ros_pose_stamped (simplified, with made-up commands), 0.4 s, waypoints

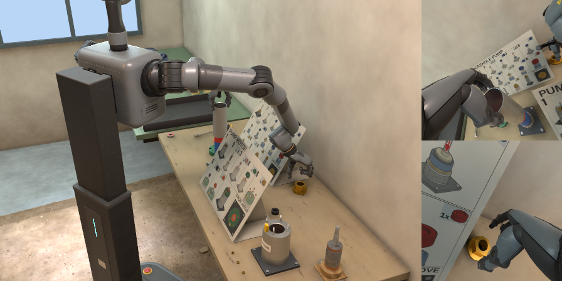R 552 -483 864, -1 0 -100, 60 -80 0, 50, tips 17 1 124, 28 91 125, 6 44 75, -13 40 66. L 493 -93 1109, 1 0 -100, -95 31 -1, 57, tips 17 -10 124, 27 -84 125, 6 -84 125, -14 -43 56. Base. Camera -847 -1141 1857, 68 56 -48, 63 -78 -2
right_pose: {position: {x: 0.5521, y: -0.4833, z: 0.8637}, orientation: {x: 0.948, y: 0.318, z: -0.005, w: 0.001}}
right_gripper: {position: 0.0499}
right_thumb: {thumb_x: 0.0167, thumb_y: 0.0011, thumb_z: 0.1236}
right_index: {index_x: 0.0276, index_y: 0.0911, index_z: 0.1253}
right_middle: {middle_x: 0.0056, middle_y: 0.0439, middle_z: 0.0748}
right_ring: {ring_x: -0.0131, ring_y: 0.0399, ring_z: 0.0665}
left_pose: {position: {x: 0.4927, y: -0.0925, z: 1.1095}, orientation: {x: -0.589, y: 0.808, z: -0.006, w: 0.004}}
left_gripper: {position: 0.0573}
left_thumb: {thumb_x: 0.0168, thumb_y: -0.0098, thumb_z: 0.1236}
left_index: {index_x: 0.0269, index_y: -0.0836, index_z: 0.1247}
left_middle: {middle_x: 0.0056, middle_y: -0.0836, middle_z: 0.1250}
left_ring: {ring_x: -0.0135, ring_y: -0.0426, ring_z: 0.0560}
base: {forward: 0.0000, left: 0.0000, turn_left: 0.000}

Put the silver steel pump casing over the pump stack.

right_pose: {position: {x: 0.5518, y: -0.4839, z: 0.8636}, orientation: {x: 0.948, y: 0.318, z: -0.005, w: 0.001}}
right_gripper: {position: 0.0494}
right_thumb: {thumb_x: 0.0168, thumb_y: 0.0011, thumb_z: 0.1237}
right_index: {index_x: 0.0276, index_y: 0.0906, index_z: 0.1252}
right_middle: {middle_x: 0.0056, middle_y: 0.0440, middle_z: 0.0747}
right_ring: {ring_x: -0.0133, ring_y: 0.0401, ring_z: 0.0660}
left_pose: {position: {x: 0.4918, y: -0.0931, z: 1.0993}, orientation: {x: -0.589, y: 0.808, z: -0.007, w: 0.005}}
left_gripper: {position: 0.0424}
left_thumb: {thumb_x: 0.0178, thumb_y: -0.0273, thumb_z: 0.1226}
left_index: {index_x: 0.0269, index_y: -0.0751, index_z: 0.1242}
left_middle: {middle_x: 0.0046, middle_y: -0.0741, middle_z: 0.1230}
left_ring: {ring_x: -0.0134, ring_y: -0.0425, ring_z: 0.0562}
